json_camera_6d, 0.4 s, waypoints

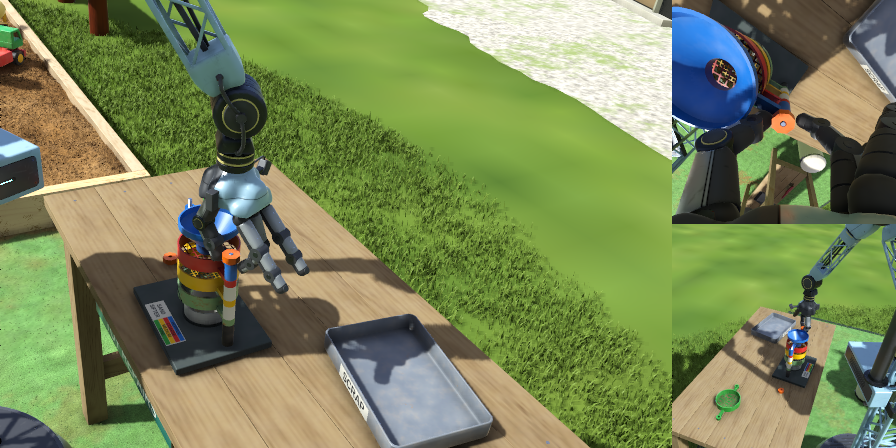R -181 55 1164, -12 85 52, 86 35 -37, 31, tips 0 -28 176, 30 125 157, 0 27 178, -30 123 159. Base. Camera 1652, 12 -85 -52
{"arm": {"position": [-0.181, 0.055, 1.164], "rotation": [0.492, -0.405, 0.771, 0.862, 0.349, -0.368], "gripper": 0.031, "thumb": [0.000, -0.028, 0.176], "index": [0.030, 0.125, 0.157], "middle": [0.000, 0.027, 0.178], "ring": [-0.030, 0.123, 0.159]}, "base": [0.000, 0.000, 0.000]}

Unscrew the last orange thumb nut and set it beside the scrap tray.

{"arm": {"position": [-0.181, 0.055, 1.164], "rotation": [-0.066, -0.528, 0.847, 0.991, 0.067, 0.120], "gripper": 0.011, "thumb": [0.000, -0.012, 0.171], "index": [0.030, 0.121, 0.160], "middle": [0.000, 0.004, 0.170], "ring": [-0.030, 0.121, 0.161]}, "base": [0.000, 0.000, 0.000]}
